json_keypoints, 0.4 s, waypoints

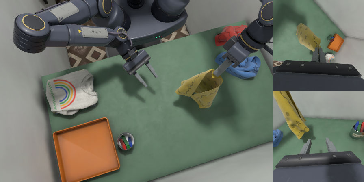R 415 -68 160, 79 40 -46, 41 -91 -8, 50. L 513 121 369, 23 -43 -87, 38 -79 48, 2. Base. Camera 653 -196 984, -24 7 -97, 29 96 0
{"right": {"points": [319.8, -115.9, 215.5, 400.5, -36.2, 162.9, 429.2, -100.2, 157.1]}, "left": {"points": [486.0, 172.8, 474.0, 517.4, 112.7, 374.4, 509.0, 130.0, 363.7]}, "base": [0.0, 0.0, 0.000]}

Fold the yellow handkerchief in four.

{"right": {"points": [321.0, -125.7, 206.9, 398.6, -36.2, 166.8, 434.0, -96.9, 161.6]}, "left": {"points": [479.9, 172.3, 480.5, 517.6, 111.3, 383.6, 507.6, 128.3, 371.7]}}
